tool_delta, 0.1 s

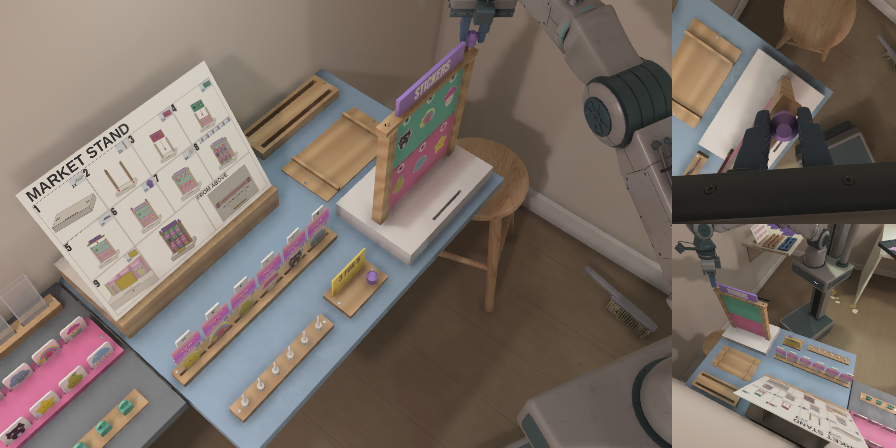R 259 854 1013, 1 98 18, 100 -1 0, 22. Base. Camera 1218, 0 83 57, 100 -1 0

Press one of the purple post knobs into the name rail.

R499500506501500501478 B500500500
